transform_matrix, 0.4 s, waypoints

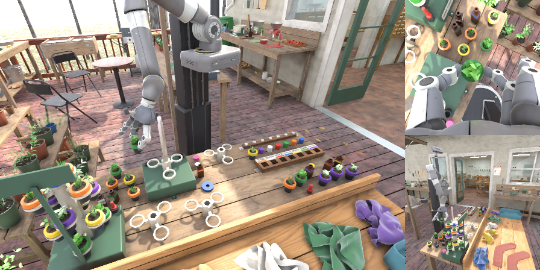R 163 -506 973, 2 -47 -88, -100 -4 0, 45, tips 0 -36 176, 30 105 172, 0 33 178, -30 100 175. Base. Camera 965 -742 1520, -66 51 -55, 62 78 -2
matrix: 0.034 -0.999 0.019 0.163 -0.880 -0.039 -0.474 -0.506 0.474 0.000 -0.880 0.973; gripper: 0.045; thumb: 0.000 -0.036 0.176; index: 0.030 0.105 0.172; middle: 0.000 0.033 0.178; ring: -0.030 0.100 0.175
base: 0.000 0.000 0.000

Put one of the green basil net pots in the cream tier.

matrix: -0.123 -0.990 -0.066 0.201 -0.876 0.140 -0.462 -0.409 0.467 0.001 -0.884 0.983; gripper: 0.031; thumb: 0.000 -0.026 0.174; index: 0.030 0.104 0.172; middle: 0.000 0.019 0.174
base: 0.000 0.000 -0.001
